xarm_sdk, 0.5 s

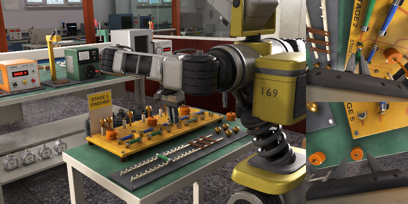R 373 -390 58, 0 0 -100, 100 1 0, 58. L 406 -45 69, 0 -17 -98, 100 1 0, 12. Base. Camera -460 820 483, 73 -63 -27, -66 -75 -3
right.set_servo_cartesian([373.2, -389.6, 57.9, -179.9, -0.1, 90.6])
right.set_gripper_position(451)
left.set_servo_cartesian([406.3, -44.8, 69.1, -179.9, 10.0, 90.8])
left.set_gripper_position(96)
base.move(0.0, 0.0, 0.0)

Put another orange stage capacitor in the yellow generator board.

right.set_servo_cartesian([373.0, -390.2, 41.7, -179.8, 0.1, 90.6])
left.set_servo_cartesian([406.2, -44.6, 59.3, -179.9, 10.0, 90.7])
left.set_gripper_position(3)
base.move(0.1, 0.0, 0.0)
